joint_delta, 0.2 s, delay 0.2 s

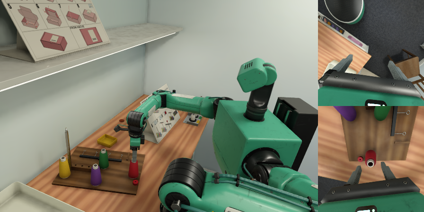R joints 77 41 -78 113 -98 97 70, 522 -159 145, 0 0 -100, 1 -100 0, 60. L joints 3 117 11 108 120 -94 21, 433 489 385, 0 0 -100, 0 100 0, 110. Torso joints 576. Base. Camera 516 779 881, -9 -90 -43, -99 6 8

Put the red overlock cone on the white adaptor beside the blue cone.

R459500476492451463492500 B500500500
